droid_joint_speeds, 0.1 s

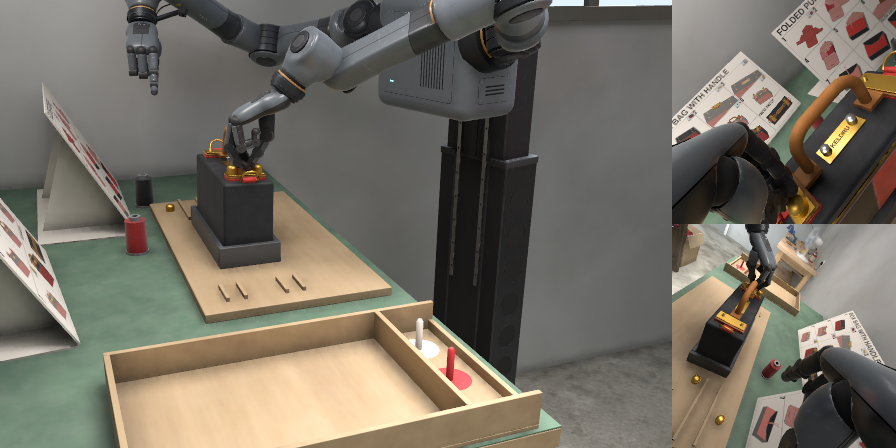R joints 31 70 -2 94 100 -91 -38, 560 -383 284, 0 0 -100, 50 87 0, 71, tips 17 -13 122, 29 105 124, 6 44 75, -13 40 67. L joints 98 65 -104 123 55 -41 68, 559 40 199, 3 -1 -100, -86 51 -2, 0, tips 10 -49 119, 24 -52 123, 6 -60 124, -13 -42 59. Torso joints 699. Base. Camera 1216 1164 519, -57 -76 -32, -80 60 1

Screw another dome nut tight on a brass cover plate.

[-0.03, 0.01, 0.03, 0.01, 0.02, 0.00, -0.01, 0.26, 0.000, 0.000, 0.000, 0.000, 0.000, 0.000, 0.000, 0.000, 0.000, 0.000, 0.000, 0.000, 0.01, 0.00, 0.00, 0.02, -0.01, -0.02, 0.02, 0.79, -0.010, 0.032, 0.009, 0.001, -0.019, -0.001, 0.000, -0.016, 0.010, 0.001, 0.013, 0.014, 0.000, 0.000, 0.000, 0.00]
